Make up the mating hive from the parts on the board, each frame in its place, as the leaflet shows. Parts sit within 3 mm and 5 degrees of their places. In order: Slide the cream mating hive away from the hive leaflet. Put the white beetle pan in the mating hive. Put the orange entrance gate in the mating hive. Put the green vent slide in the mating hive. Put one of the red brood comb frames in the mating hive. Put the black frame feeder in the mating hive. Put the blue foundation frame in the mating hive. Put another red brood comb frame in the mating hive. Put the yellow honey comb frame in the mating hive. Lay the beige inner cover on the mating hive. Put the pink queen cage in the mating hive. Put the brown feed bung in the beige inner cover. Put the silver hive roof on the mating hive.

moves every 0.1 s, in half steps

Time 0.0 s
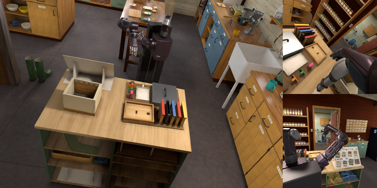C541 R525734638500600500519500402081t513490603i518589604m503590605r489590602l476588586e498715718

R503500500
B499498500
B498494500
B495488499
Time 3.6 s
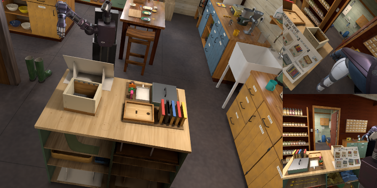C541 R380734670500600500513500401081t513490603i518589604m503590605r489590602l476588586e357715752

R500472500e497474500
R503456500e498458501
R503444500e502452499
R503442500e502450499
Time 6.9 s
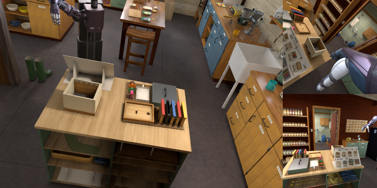C541 R373703658500600500538500407081t513490603i518589604m503590605r489590602l476588586e332683733

B483446555
B483443557
B482441560
B482439562
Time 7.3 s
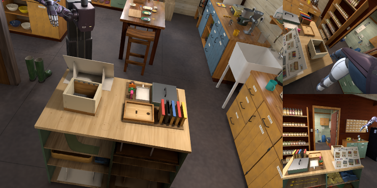C541 R371703649500600500553500415081t513490603i518589604m503590605r489590602l476588586e318683717

B481437564
B481436565
B481435566
B481434566
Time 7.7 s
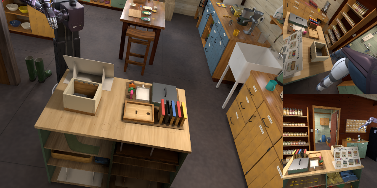C541 R370703639500600500568500426081t513490603i518589604m503590605r489590602l476588586e306683696

B480433567
B480433568
B480432569
B481433568
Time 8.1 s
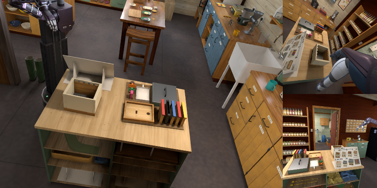C541 R371703630500600500579500439081t513490603i518589604m503590605r489590602l476588586e297683672

B481434566
B481436565
B481437564
B482439562
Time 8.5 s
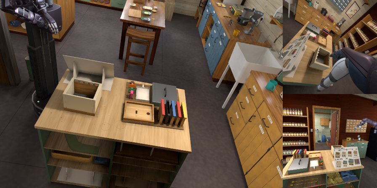C541 R374703619500600500590500457081t513490603i518589604m503590605r489590602l476588586e293683648

B482440560
B483443558
B483445556
B484449553
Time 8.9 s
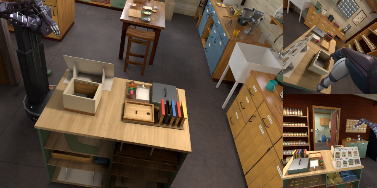C541 R378703611500600500596500473081t513490603i518589604m503590605r489590602l476588586e294683626

B485451549
B486454546
B486458543
B487462540
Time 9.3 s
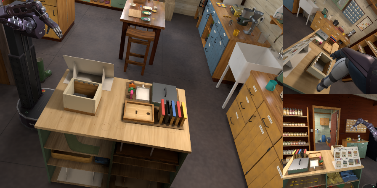C541 R382703605500600500599500485081t513490603i518589604m503590605r489590602l476588586e297683608

B489466535
B490469531
B491473527
B492478523
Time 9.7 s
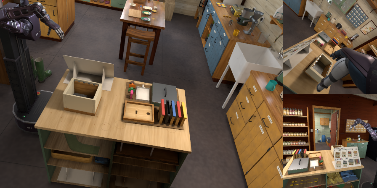C541 R386703602500600500600500494081t513490603i518589604m503590605r489590602l476588586e300683597

B494482518
B496487513
B497491509
hold
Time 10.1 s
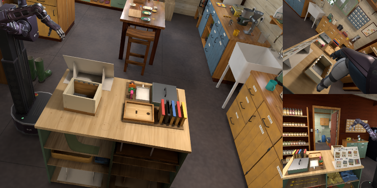C541 R387703601500600500600500497081t513490603i518589604m503590605r489590602l476588586e302683591

B500497501
B500492499
B499484498
B499477498
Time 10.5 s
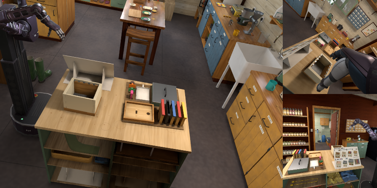C541 R387702599500600500600500497081t513490603i518589604m503590605r489590602l476588586e302683588

B499470497
B499463497
B498457496
B498452496
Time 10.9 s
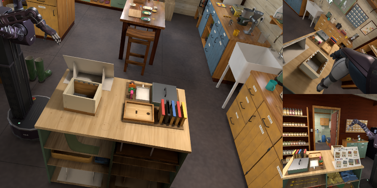C541 R385703580500600500600500496081t513490603i518589604m503590605r489590602l476588586e300684573

B498448495
B498445495
B498441495
B498439495
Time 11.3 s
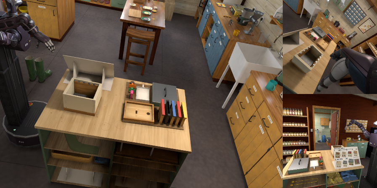C541 R381703555500600500600500495081t513490603i518589604m503590605r489590602l476588586e297683551

B498438494
B497438494
B497439495
B498441495
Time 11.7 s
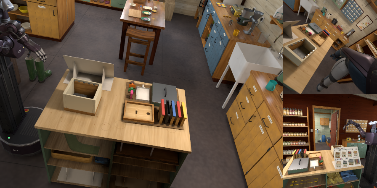C541 R377703528500600500600500493081t513490603i518589604m503590605r489590602l476588586e293683525

B498443495
B498446495
B498450495
B499455496
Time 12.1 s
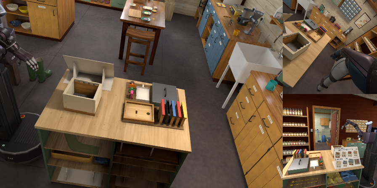C541 R374703507500600500600500492081t513490603i518589604m503590605r489590602l476588586e289683503

B499460496
B499467497
B499474498
B499481499
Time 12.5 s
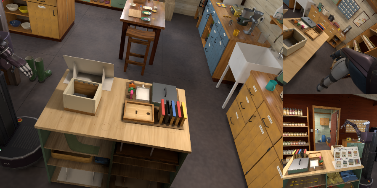C541 R372703491500600500600500491081t513490603i518589604m503590605r489590602l476588586e287683489

B499488499
hold
hold
hold
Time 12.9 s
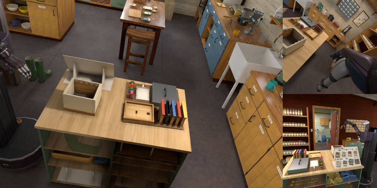C541 R371703490500600500600500491081t513490603i518589604m503590605r489590602l476588586e286683485

hold
hold
hold
hold
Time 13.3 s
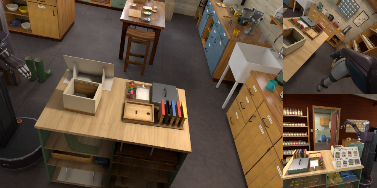C541 R371703489500600500600500491081t513490603i518589604m503590605r489590602l476588586e286683485

hold
hold
hold
Ri501500500r500491501l500498501
Rm501500500r500464495l502480506
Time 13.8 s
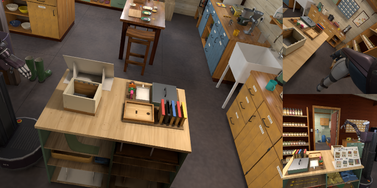C541 R371703489500600500600500491081t513490603i518589604m503590605r489588602l476587586e286683485

Ri502500500m502500500r502446473l505455497
Rr502456456l506448473
Rl504466460
hold
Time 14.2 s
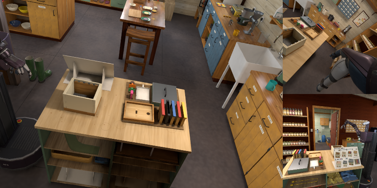C541 R371703489500600500600500491081t513490603i520589604m505590605r491533564l482532565e286683485

Rl500500488
Rr500500498l501500497
R499502498500502500500r500500498l501500498
R496514482503508500500
